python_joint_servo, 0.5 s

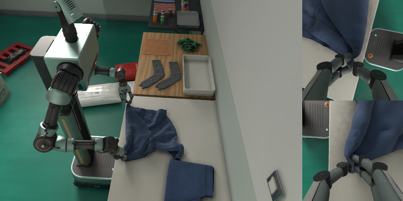R joints -31 27 114 33 -67 1, 298 -293 35, 20 20 -96, 97 10 22, 0, tips 0 -8 146, 12 3 147, -12 4 148. L joints -35 -1 118 19 -73 6, 271 157 39, 20 -33 -92, -97 -21 -14, 0, tips 0 -3 143, 12 -8 150, -12 -8 142. Torso joints 832. Base. Camera 507 -972 1336, -4 67 -74, 100 7 1
right.servo_j([-0.546, 0.477, 1.981, 0.584, -1.164, 0.011])
right.gripper.move(0.000)
right.move_thumb(0.000, -0.008, 0.146)
right.move_index(0.012, 0.003, 0.147)
right.move_middle(-0.012, 0.004, 0.148)
left.servo_j([-0.603, -0.016, 2.064, 0.338, -1.268, 0.108])
left.gripper.move(0.000)
left.move_thumb(0.000, -0.003, 0.143)
left.move_index(0.012, -0.008, 0.150)
left.move_middle(-0.012, -0.008, 0.142)
torso.move(0.832)
base.move(0.000, 0.000, 0.000)

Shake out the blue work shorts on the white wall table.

right.servo_j([-0.556, 0.468, 1.960, 0.580, -1.138, -0.006])
right.move_thumb(0.000, 0.023, 0.126)
right.move_index(0.012, -0.021, 0.132)
right.move_middle(-0.012, -0.024, 0.131)
left.servo_j([-0.615, -0.018, 2.028, 0.342, -1.222, 0.090])
left.move_thumb(0.000, -0.027, 0.125)
left.move_index(0.012, 0.024, 0.131)
left.move_middle(-0.012, -0.001, 0.139)
